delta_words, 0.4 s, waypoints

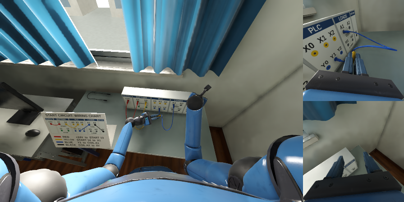R 323 544 454, 49 58 66, 80 0 -60, 60. L 48 740 416, 88 28 38, 26 38 -88, 11. Base. Camera 847, 0 79 61, 100 0 0

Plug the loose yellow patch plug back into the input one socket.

R right 0 L right 5 up 40 away 12 tipaway 5 ccw 25 tipright 12 close 11 B500500500
